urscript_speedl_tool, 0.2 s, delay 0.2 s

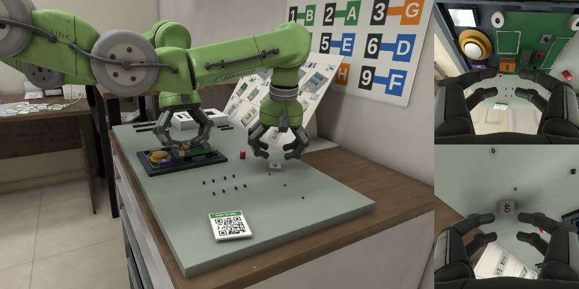R 143 277 641, 2 98 20, -99 0 11, 34, tips 18 -25 131, 18 25 131, -18 24 130, -18 -25 130. L -70 258 637, 15 94 -31, 90 1 44, 32, tips 18 25 131, 18 -23 131, -18 -22 130, -18 22 130. Base. Camera 1184, 0 36 93, 100 -1 0

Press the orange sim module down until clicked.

speedl(in_tool([0.000, 0.000, 0.000, 0.00, 0.00, 0.00]), a=5) # right
rq_move(187) # right
set_thumb([0.000, 0.000, 0.000]) # right
set_index([0.000, 0.000, 0.000]) # right
set_middle([0.000, 0.000, 0.000]) # right
set_ring([0.000, 0.000, 0.000]) # right
speedl(in_tool([0.001, 0.000, 0.002, -0.01, 0.17, 0.00]), a=5) # left
rq_move(222) # left
set_thumb([0.000, -0.012, 0.000]) # left
set_index([0.000, 0.019, 0.000]) # left
set_middle([0.000, 0.019, 0.000]) # left
set_ring([0.000, -0.019, 0.000]) # left
set_base([0.000, 0.000, 0.00])
